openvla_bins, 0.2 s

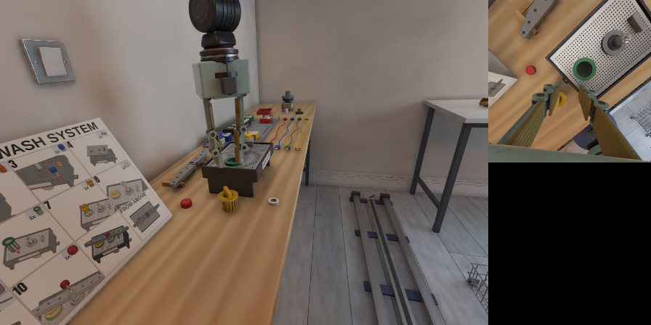R -42 -18 649, 6 92 40, 93 -20 32, 44. Base. Camera 1162, -7 -92 -39

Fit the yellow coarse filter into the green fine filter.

125 147 107 127 130 128 56 128 128 128
